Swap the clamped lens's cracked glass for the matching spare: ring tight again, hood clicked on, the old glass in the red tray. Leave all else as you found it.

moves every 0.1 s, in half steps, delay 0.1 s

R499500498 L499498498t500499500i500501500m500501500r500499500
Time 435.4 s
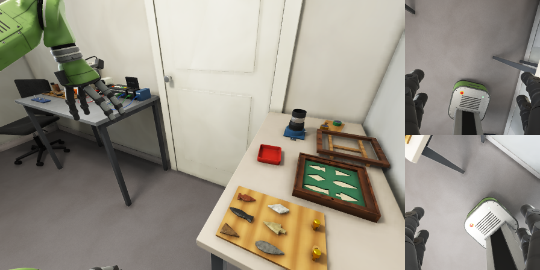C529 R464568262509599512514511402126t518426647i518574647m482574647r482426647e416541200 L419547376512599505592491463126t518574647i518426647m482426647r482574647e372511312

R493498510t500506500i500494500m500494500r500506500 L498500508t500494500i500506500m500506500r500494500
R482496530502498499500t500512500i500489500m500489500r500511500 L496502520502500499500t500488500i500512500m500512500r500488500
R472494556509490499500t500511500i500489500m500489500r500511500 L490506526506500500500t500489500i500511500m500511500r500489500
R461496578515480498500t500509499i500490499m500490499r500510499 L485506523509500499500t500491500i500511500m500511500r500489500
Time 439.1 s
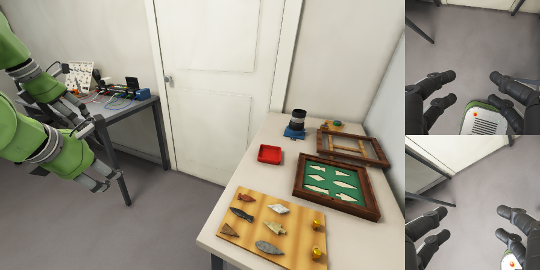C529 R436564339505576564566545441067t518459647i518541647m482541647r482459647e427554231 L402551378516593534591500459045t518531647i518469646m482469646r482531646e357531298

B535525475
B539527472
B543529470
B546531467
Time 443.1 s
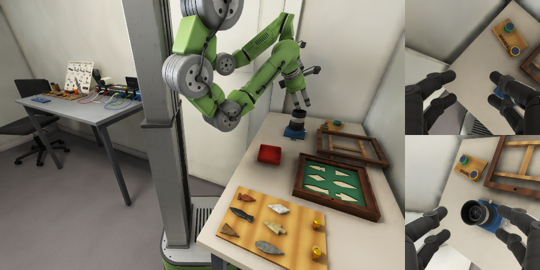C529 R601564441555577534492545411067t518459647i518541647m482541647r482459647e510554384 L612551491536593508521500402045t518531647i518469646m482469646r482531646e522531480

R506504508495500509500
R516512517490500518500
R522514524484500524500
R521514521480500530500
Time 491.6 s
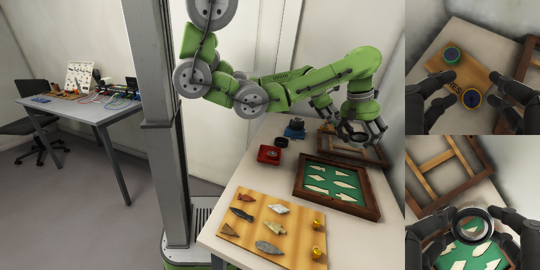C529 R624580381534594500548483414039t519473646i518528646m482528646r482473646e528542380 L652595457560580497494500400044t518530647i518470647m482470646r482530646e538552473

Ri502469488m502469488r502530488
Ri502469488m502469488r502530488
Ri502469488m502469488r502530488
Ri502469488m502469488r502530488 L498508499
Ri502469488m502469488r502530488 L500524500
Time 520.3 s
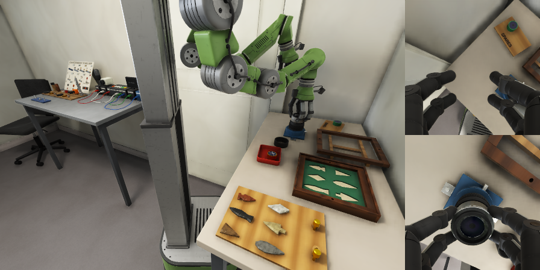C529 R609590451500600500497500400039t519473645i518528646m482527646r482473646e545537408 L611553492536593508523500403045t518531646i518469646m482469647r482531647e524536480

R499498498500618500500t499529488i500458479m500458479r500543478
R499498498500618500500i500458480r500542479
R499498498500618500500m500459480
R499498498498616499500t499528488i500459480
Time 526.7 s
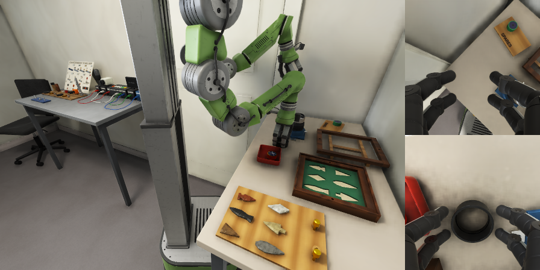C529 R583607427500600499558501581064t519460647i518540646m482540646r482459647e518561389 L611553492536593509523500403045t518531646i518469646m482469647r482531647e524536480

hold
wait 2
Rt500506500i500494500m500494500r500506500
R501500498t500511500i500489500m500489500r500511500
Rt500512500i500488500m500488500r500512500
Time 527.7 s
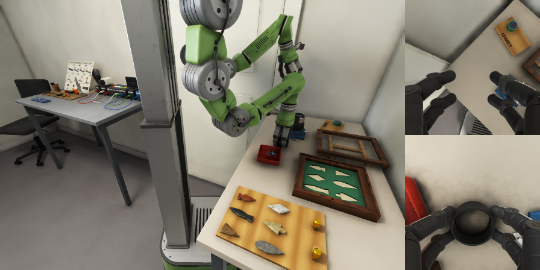C529 R583608427500600499558501581042t519471646i518529645m482530646r482470646e518562389 L611553492536593509523500403045t518531646i518469646m482469647r482531647e524536480

hold
R498494499i500455477m500453476
R498484499
R498470499t498532486
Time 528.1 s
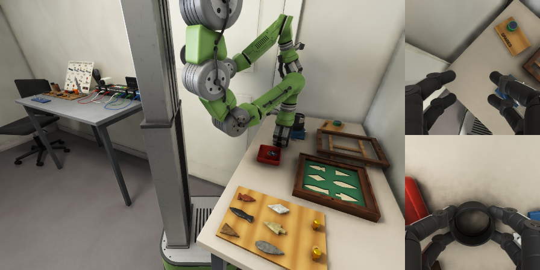C529 R583608427500600499558501581039t520473645i518528645m482529646r482471646e518562389 L611553492536593509523500403045t518531646i518469646m482469647r482531647e524536480

R498454499
R498452499
R498460499
R498474499
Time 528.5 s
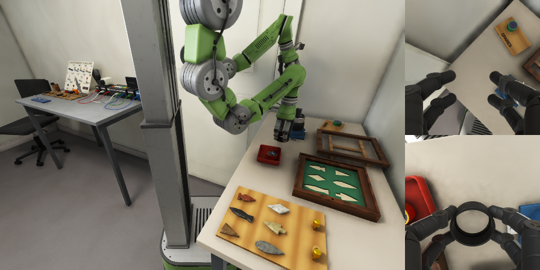C529 R583599427500600500558500581039t520473645i518528645m482529646r482471646e519559390 L611553492536593509523500403045t518531646i518469646m482469647r482531647e524536480

hold
hold
hold
hold
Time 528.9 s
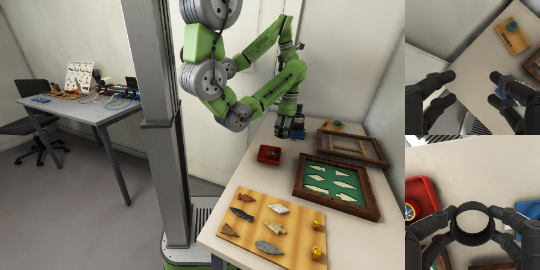C529 R583597427500600499558501581039t520473645i518528645m482529646r482471646e520558390 L611553492536593509523500403045t518531646i518469646m482469647r482531647e524536480

R501476502
R505454506
R508438509
R510438509
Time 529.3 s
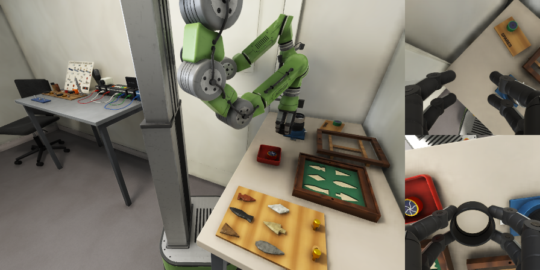C529 R584590428500600499558501581039t520473645i518528645m482529646r482471646e522554392 L611553492536593509523500403045t518531646i518469646m482469647r482531647e524536480

R515444513
R519456519
R524468524
R531476528
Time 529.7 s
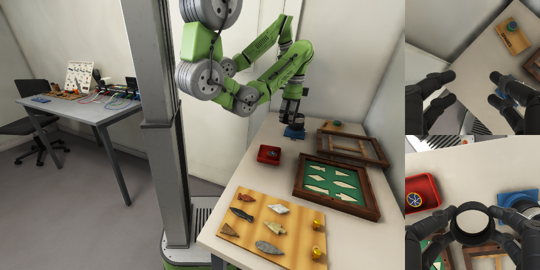C529 R588580432500600499558501581039t520473645i518528645m482529646r482471646e527545395 L611553492536593509523500403045t518531646i518469646m482469647r482531647e524536480

R545486539i501455477m501453475r501546476
R556492551
R565498560i501455477m501453475r501546476
R567498560i501455477m501453475r501546476
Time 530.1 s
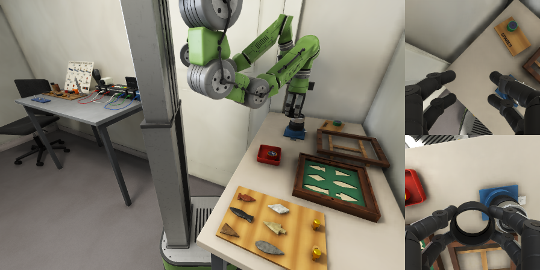C529 R597578440499600499558501581039t520473645i518528645m482529646r482471646e535543401 L611553492536593509523500403045t518531646i518469646m482469647r482531647e524536480

R558502551i501455477m501453475r501546476
R542508540i501455477m501453475r501546476
R523516522i501455477m501453475r501546476
R508518509i501455477m501453475r501546476
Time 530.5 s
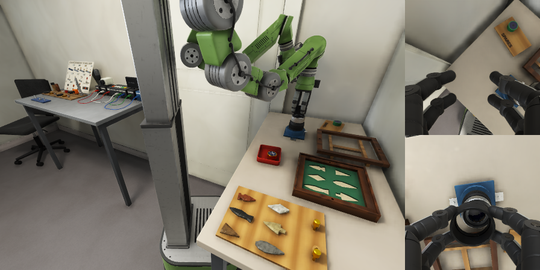C529 R609580451499600499558502581039t520473645i518528645m482529646r482471646e548540411 L611553492536593509523500403045t518531646i518469646m482469647r482531647e524536480

R500514500i501455477m501453475r501546476
Ri501455477m501453475r501546476
Ri502455477m502453475r502546476
Ri502455477m502453475r502546476
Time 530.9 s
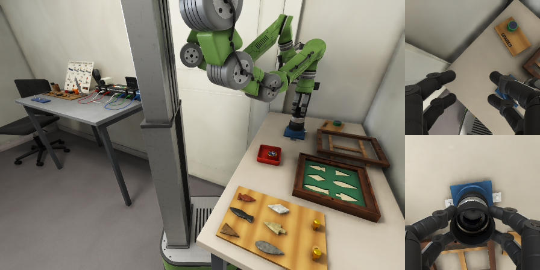C529 R609582451500600499558501581039t520473645i518528645m482529646r482471646e548541411 L611553492536593508523500403045t518531646i518469646m482469647r482531647e524536480

Ri502455476m502453475r502546476
R499502498t498532486i502455476m502453475r502546476
R497508497i502455477m502453475r502546476
R497510497i502455477m502453475r502546476
R497510497i502455477m502453475r502546476
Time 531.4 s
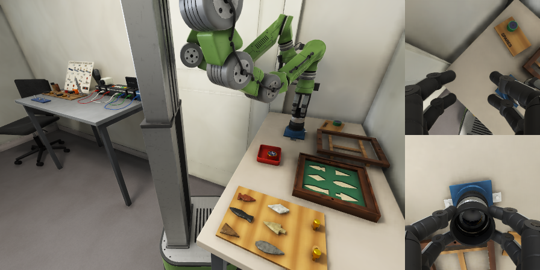C529 R609584451500600499558501581039t519473645i518528645m482529646r482471646e547542410 L611553492536593508523500403045t518531646i518469646m482469647r482531647e524536480

R499508498i502455476m502453475r502546476
R499512498i502455476m502453475r502546476
R497518497i502455477m502453475r502546476
R497524497i502455477m502453475r502547476
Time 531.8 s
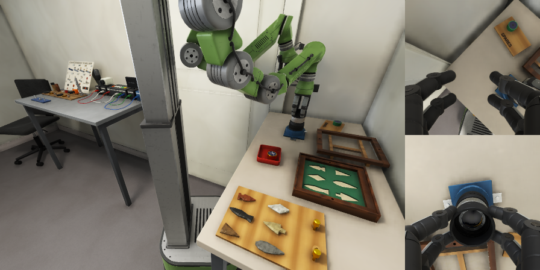C529 R609585451501600500558500581039t519473645i518528645m482529645r482471645e547543410 L611553492536593509523500403045t518531646i518469646m482469647r482531647e524536480

R497530497i502455477m502453475r502546476
R497534497t499533485m500454476
R497540497
R497540497
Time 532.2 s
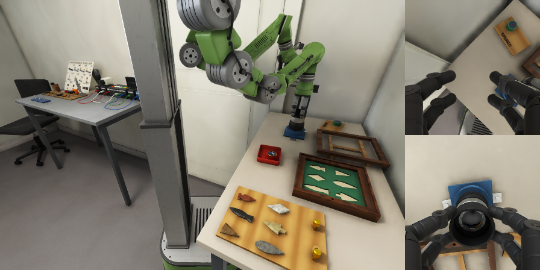C529 R609585451501600500558499581039t520473645i518527645m482529645r482471645e547543410 L610553492536593509523500403045t518531646i518469646m482469647r482531647e524536480

R497530497
R497518497
R497506497
R497494497
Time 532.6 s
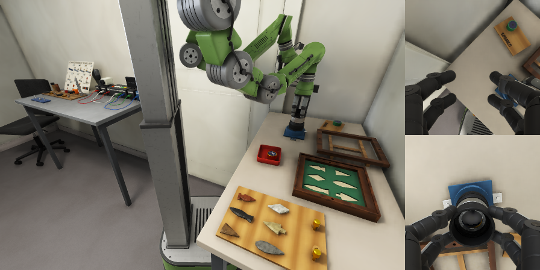C529 R609585451500600500558500581039t520473645i518528645m482529645r482471645e548543410 L611553492536593509523500403045t518531646i518469646m482469647r482531647e524536480

R497492497
hold
hold
hold
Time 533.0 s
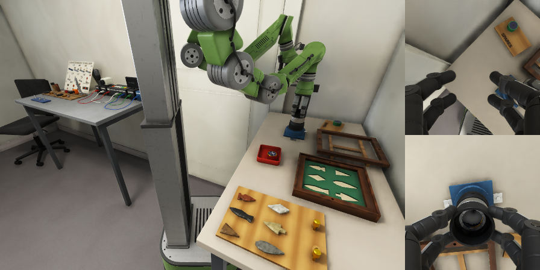C529 R609585451500600499558501581039t520473645i518528645m482529645r482471645e547543410 L611553492536593508523500403045t518531646i518469646m482469647r482531647e524536480

R498496499t499525491i500464485m500463485r500537485
R498498499t499509498i500487497m500486497r500514497
Rt500499500i500500501m500500501r500500501
Ri500501500m500501500r500499500
Rt500499499i500501499m500501499r500499499
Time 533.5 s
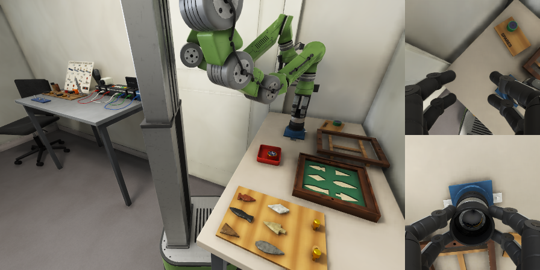C529 R609584451500600499558500581044t520470646i518530646m482531646r482469646e547542410 L611553492536593508523500403045t518531646i518469646m482469647r482531647e524536480

Rt500499499i500501499m500501499r500499499
Rt500495500i500505500m500505500r500496500
Rt499488501i500513501m500512501r500489501
Rt498488501r500488501
Rt499493501i500507501m500506501r500494501
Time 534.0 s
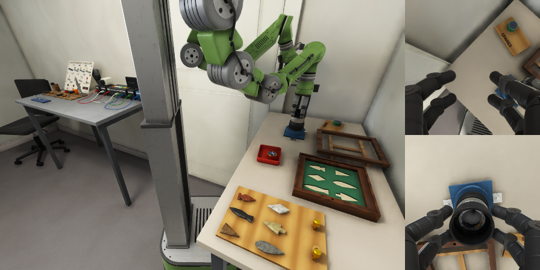C529 R609585451500600499558501581056t520464646i518536646m482536646r482463646e547542410 L611553492536593508523500403045t518531646i518469646m482469647r482531647e524536480

R497496497m500502500r500499500
R497484497
R499470498t500501500
R499458498
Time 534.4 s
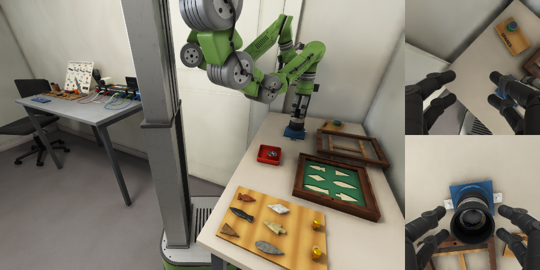C529 R609584451500600499558501581070t519457646i518543647m482543647r482457647e547542410 L611553492536593508523500403045t518531646i518469646m482469647r482531647e524536480

R498456493
R500460487
R502466480
R504470472
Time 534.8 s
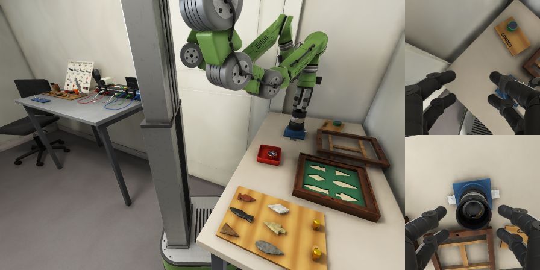C529 R609575450500600499558500581069t519457646i518543647m482543647r482457647e548538410 L611553492536593508523500403045t518531646i518469646m482469647r482531647e524536480

R507474462
R511474445
R514470433
R511474438
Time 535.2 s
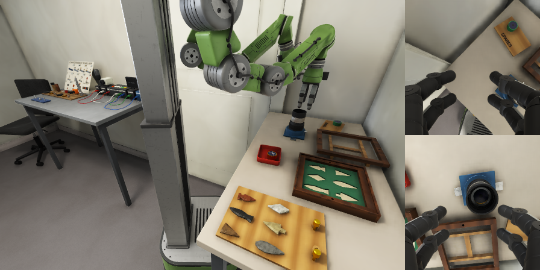C529 R612569441500600500558500581069t519458646i518543647m482543647r482457647e549533405 L611553492536593508523500403045t518531646i518469646m482469647r482531647e524536480

R508482454
R503490476
hold
hold
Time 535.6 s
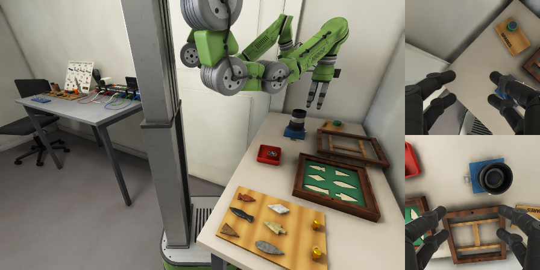C529 R614566433500600500558500581069t519458646i518543647m482543647r482457647e549531402 L611553492536593509523500403045t518531646i518469646m482469647r482531647e524536480

hold
hold
hold
hold
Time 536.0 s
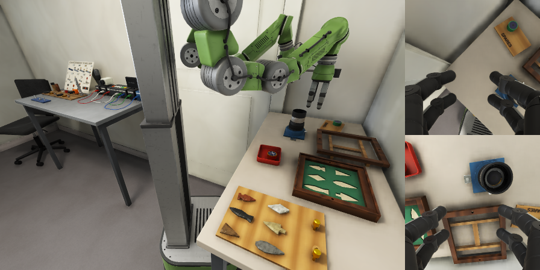C529 R614566433500600499558501581069t519458646i518543647m482543647r482457647e549531402 L611553492536593508523500403045t518531646i518469646m482469647r482531647e524536480

hold
hold
hold
hold
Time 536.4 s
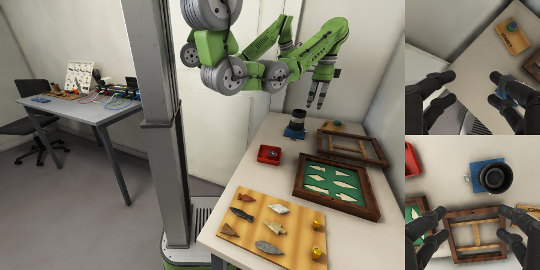C529 R614566433500600499558501581069t519458646i518543647m482543647r482457647e549531402 L611553492536593509523500403045t518531646i518469646m482469647r482531647e524536480

hold
hold
hold
hold
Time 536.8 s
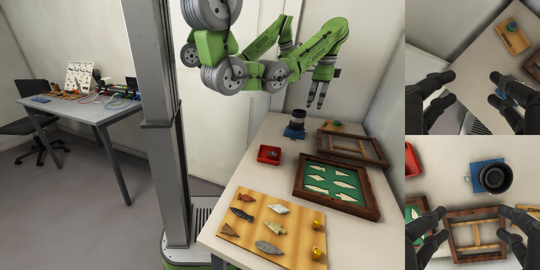C529 R614566433500600499558501581069t519458646i518543647m482543647r482457647e549531402 L611553492536593508523500403045t518531646i518469646m482469647r482531647e524536480

done
